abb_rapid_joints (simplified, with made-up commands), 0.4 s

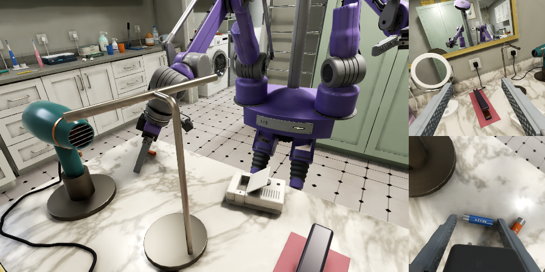R joints 1 32 114 -24 70 68, 576 -284 839, 20 -39 -90, -89 -45 0, 66. L joints 33 -16 112 95 54 76, 445 251 1134, 93 -37 -7, -38 -92 -14, 80. Torso joints 268. Camera 974 143 1205, -77 -43 -47, -47 88 -4
T_ROB_R: MoveAbsJ [1.5,31.9,114.3,-23.9,70.1,67.6], v10, fine, tool0;
T_ROB_R: g_MoveTo 66.0;
T_ROB_L: MoveAbsJ [32.6,-15.6,112.0,95.0,54.4,75.7], v10, fine, tool0;
T_ROB_L: g_MoveTo 80.0;
Set_torso [268.4];

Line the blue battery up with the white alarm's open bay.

T_ROB_R: g_MoveTo 37.0;
